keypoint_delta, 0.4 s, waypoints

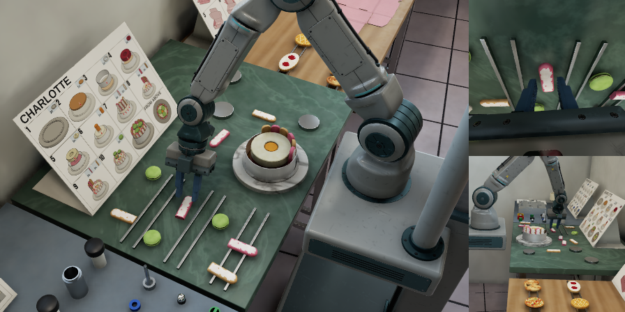R -122 1028 814, -13 91 -38, 94 0 -33, 31. Base. Camera 1065, 0 74 67, 100 1 0

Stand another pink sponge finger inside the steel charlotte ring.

R499521500501500499501500500 B500500500
